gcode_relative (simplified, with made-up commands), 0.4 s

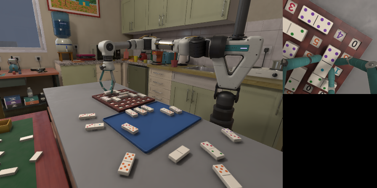R 354 -690 45, 0 -1 -100, -24 -97 0, 26, tips 0 -27 199, 11 11 197, -11 11 197. Base. Camera 1035 11 330, -80 -52 -30, -55 84 2

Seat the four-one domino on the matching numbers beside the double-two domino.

G91 G1 X-0.2 Y0.3 Z-12.8 A0.0 B0.0 C0.0 S11.0
M100 (index) 1.0 -0.2 0.0
M100 (middle) -0.2 -1.2 0.0
